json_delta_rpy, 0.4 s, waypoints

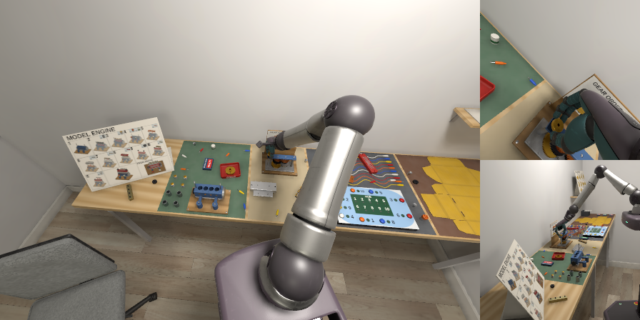R 615 -187 117, 0 0 -100, 99 -13 0, 20, tips 14 27 124, 24 63 125, 6 62 125, -10 43 56, -22 42 51. Base. Camera 17 132 879, 61 -16 -78, -25 -97 0

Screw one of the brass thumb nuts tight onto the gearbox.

{"arm": {"position": {"x": -0.6, "y": 0.4, "z": 1.0}, "rotation": {"roll": 0.1, "pitch": -0.2, "yaw": -0.5}, "grip": 0.26, "thumb": {"thumb_x": 0.6, "thumb_y": -2.0, "thumb_z": -0.1}, "index": {"index_x": 0.0, "index_y": 1.6, "index_z": 0.0}, "middle": {"middle_x": 0.0, "middle_y": 1.9, "middle_z": -1.0}, "ring": {"ring_x": -0.1, "ring_y": 0.3, "ring_z": -0.1}, "little": {"little_x": 0.4, "little_y": 0.0, "little_z": 0.0}}}
